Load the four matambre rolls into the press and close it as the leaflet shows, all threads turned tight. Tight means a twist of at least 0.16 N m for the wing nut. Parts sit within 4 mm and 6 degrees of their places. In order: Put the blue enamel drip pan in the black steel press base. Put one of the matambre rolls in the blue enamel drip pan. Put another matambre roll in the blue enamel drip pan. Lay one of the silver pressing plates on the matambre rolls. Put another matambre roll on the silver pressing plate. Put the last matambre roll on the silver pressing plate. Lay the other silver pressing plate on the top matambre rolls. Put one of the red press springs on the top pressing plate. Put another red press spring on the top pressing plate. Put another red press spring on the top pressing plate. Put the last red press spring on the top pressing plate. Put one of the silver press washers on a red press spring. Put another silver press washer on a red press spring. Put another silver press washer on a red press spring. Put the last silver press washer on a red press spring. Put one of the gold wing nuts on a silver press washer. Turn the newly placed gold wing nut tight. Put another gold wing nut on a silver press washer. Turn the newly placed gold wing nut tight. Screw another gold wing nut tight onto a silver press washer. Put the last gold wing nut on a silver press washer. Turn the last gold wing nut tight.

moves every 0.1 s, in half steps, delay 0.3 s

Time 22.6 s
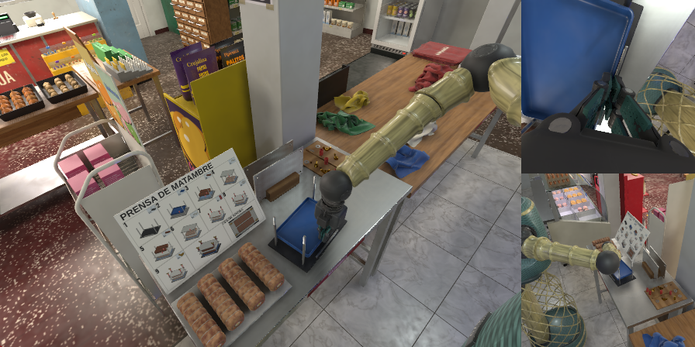C544 R542694387497600504576505436003e641581430

R501526494
R500532496
R499524497500500500500
R501512498
R501504498500500500510
hold
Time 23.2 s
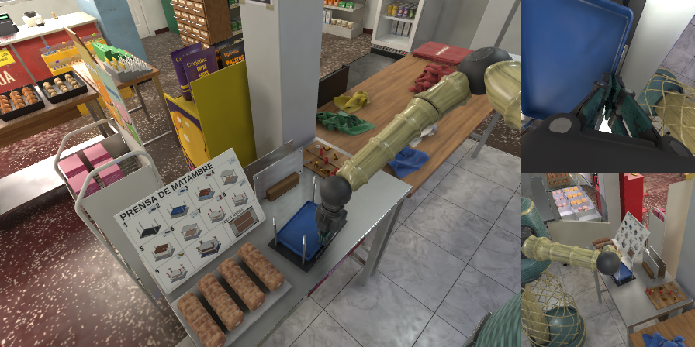C544 R542700386497600504576505436003e639585430

hold
hold
hold
R498498499
hold
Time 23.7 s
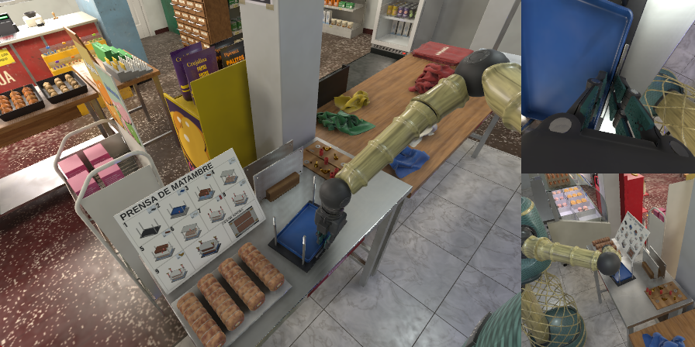C544 R542701386497600503576504436016e639585430

hold
R500500500
R500496500
R500476500
R498450499500498500540e512476499
R495424497500486500540e514462498
